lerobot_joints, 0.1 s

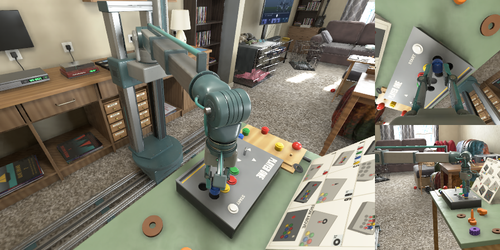R joints 26 90 213 213 0 -90 27, 845 -394 112, 0 0 -100, -81 -59 0, 24. Torso joints 648. Base. Camera 1004 -672 513, -57 60 -57, 72 69 1
{"j1.pos": 26.4, "j2.pos": 90.1, "j3.pos": 213.1, "j4.pos": 213.1, "j5.pos": 0.1, "j6.pos": -89.9, "j7.pos": 27.3, "grip.pos": 25, "t1.pos": 648.2, "forward.pos": 0.0, "left.pos": 0.0, "turn_left.pos": 0.0}

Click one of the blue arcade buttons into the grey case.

{"j1.pos": 26.4, "j2.pos": 89.7, "j3.pos": 213.2, "j4.pos": 213.2, "j5.pos": 0.1, "j6.pos": -89.5, "j7.pos": 27.3, "grip.pos": 12, "t1.pos": 648.1, "forward.pos": 0.0, "left.pos": 0.2, "turn_left.pos": 0.0}
